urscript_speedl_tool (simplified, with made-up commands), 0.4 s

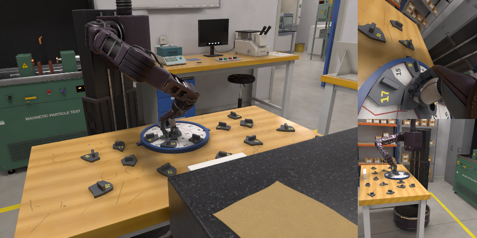R -54 456 1001, 6 100 6, -91 3 40, 6, tips 12 31 104, 20 49 105, 5 49 105, -8 35 47, -18 35 43. Base. Camera 497, -1 36 93, 100 3 0

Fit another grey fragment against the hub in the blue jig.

speedl(in_tool([-0.007, 0.002, 0.016, -0.06, 0.13, 0.00]), a=5)
rq_move(255)
set_thumb([-0.005, -0.017, 0.005])
set_index([0.003, 0.009, 0.002])
set_middle([0.002, 0.008, 0.004])
set_ring([0.000, 0.000, 0.000])
set_little([0.000, 0.000, 0.000])
set_base([0.000, 0.000, 0.000])
